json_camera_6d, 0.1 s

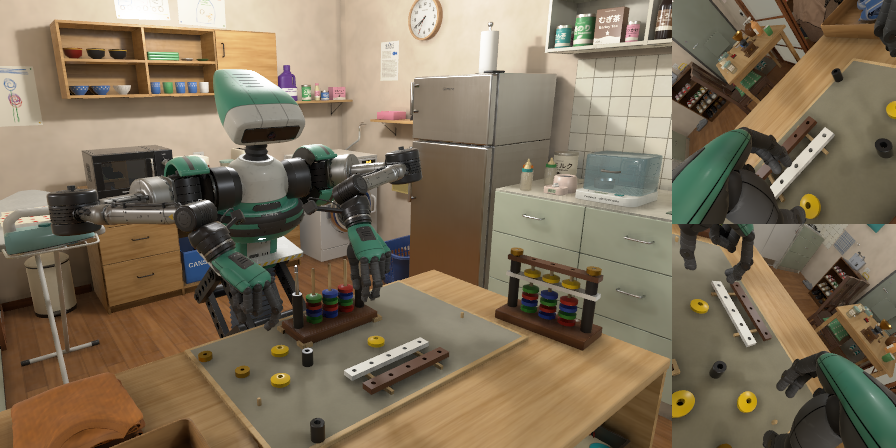R -150 178 892, 2 96 27, 91 9 -40, 46, tips 15 16 124, 23 77 125, 7 77 126, -10 41 66, -21 39 59. L 57 140 1015, 0 96 28, -37 -26 89, 46, tips 15 -16 125, 24 -77 125, 6 -77 125, -10 -40 66, -21 -39 59. Base. Camera 557, -2 -96 -27
{"right": {"position": [-0.150, 0.178, 0.892], "rotation": [0.406, -0.256, 0.877, 0.913, 0.088, -0.397], "gripper": 0.046, "thumb": [0.015, 0.016, 0.124], "index": [0.023, 0.077, 0.125], "middle": [0.007, 0.077, 0.126], "ring": [-0.010, 0.041, 0.066], "little": [-0.021, 0.039, 0.059]}, "left": {"position": [0.057, 0.140, 1.015], "rotation": [-0.928, 0.107, -0.356, -0.372, -0.258, 0.892], "gripper": 0.046, "thumb": [0.015, -0.016, 0.125], "index": [0.024, -0.077, 0.125], "middle": [0.006, -0.077, 0.125], "ring": [-0.010, -0.040, 0.066], "little": [-0.021, -0.039, 0.059]}, "base": [0.000, 0.000, 0.000]}

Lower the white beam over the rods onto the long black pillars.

{"right": {"position": [-0.150, 0.178, 0.892], "rotation": [0.404, -0.256, 0.878, 0.914, 0.088, -0.395], "gripper": 0.046, "thumb": [0.014, 0.016, 0.124], "index": [0.023, 0.077, 0.125], "middle": [0.007, 0.077, 0.126], "ring": [-0.010, 0.041, 0.066], "little": [-0.022, 0.039, 0.060]}, "left": {"position": [0.084, 0.186, 0.989], "rotation": [-0.865, 0.143, -0.482, -0.502, -0.230, 0.834], "gripper": 0.046, "thumb": [0.015, -0.016, 0.125], "index": [0.024, -0.076, 0.125], "middle": [0.006, -0.077, 0.125], "ring": [-0.010, -0.040, 0.066], "little": [-0.021, -0.039, 0.060]}, "base": [0.000, 0.000, 0.000]}
